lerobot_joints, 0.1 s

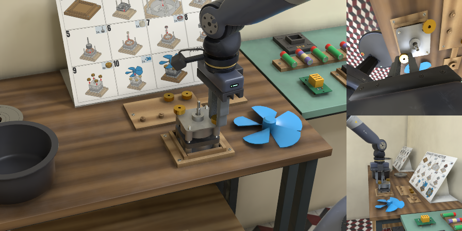R joints 8 30 97 -1 53 110, 459 -58 96, -1 -1 -100, 88 -47 0, 22. Torso joints 460. Base. Camera -61 797 772, 49 -66 -56, -80 -60 1
{"j1.pos": 8.0, "j2.pos": 29.8, "j3.pos": 97.4, "j4.pos": -0.8, "j5.pos": 53.3, "j6.pos": 110.4, "grip.pos": 20, "t1.pos": 460.2, "forward.pos": 0.0, "left.pos": 0.0, "turn_left.pos": 0.0}

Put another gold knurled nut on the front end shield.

{"j1.pos": 7.8, "j2.pos": 30.0, "j3.pos": 97.4, "j4.pos": -0.7, "j5.pos": 53.0, "j6.pos": 140.0, "grip.pos": 0, "t1.pos": 460.0, "forward.pos": 0.1, "left.pos": 0.0, "turn_left.pos": 0.0}
